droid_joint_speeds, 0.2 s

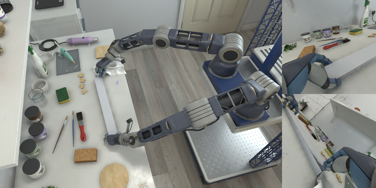R joints 30 85 -6 39 -92 -60 66, 896 -365 38, 39 31 -87, 75 44 50, 0, tips 12 34 106, 14 44 106, 5 37 62, -8 34 55. L joints 17 73 24 72 -98 -16 102, 889 54 18, 3 -61 -79, -100 -5 0, 44, tips 13 -9 105, 20 -66 105, 6 -66 105, -8 -36 47. Torso joints 525. Camera 852 591 1083, -13 -58 -81, -97 24 -1

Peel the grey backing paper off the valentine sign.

[0.00, 0.00, 0.00, 0.01, 0.00, 0.00, -0.01, 1.00, 0.003, 0.033, -0.013, 0.006, -0.032, -0.012, 0.000, 0.000, -0.010, 0.000, 0.000, -0.005, 0.00, 0.00, 0.00, 0.00, 0.00, 0.00, 0.00, 0.63, 0.000, 0.000, 0.000, 0.000, 0.000, 0.000, 0.000, 0.000, 0.000, 0.000, 0.000, 0.000, 0.000]
